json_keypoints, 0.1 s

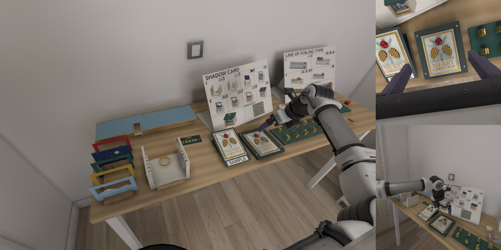R 605 -561 139, 42 -1 -91, -4 -100 -1, 110. Camera 247 -31 627, 69 -28 -67, -37 -93 0
{"arm": {"points": [554.9, -559.8, 247.9, 607.7, -496.3, 139.2, 601.9, -626.2, 138.3]}}

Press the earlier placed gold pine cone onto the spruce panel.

{"done": true}
